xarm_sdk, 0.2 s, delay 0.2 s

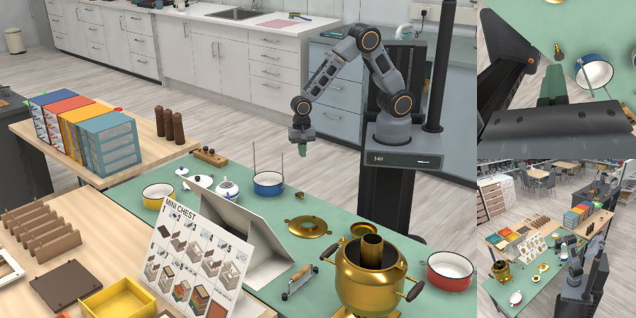R 298 -339 960, 11 5 -99, 41 -91 0, 0. Base. Camera 2007 -72 1816, -85 -26 -45, -27 96 -6
arm.set_servo_cartesian([297.7, -338.7, 960.1, 179.7, -7.0, 24.1])
arm.set_gripper_position(0)
base.move(0.0, 0.0, 0.0)

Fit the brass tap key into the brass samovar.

arm.set_servo_cartesian([271.7, -337.4, 904.2, 180.0, -12.1, 24.5])
arm.set_gripper_position(362)
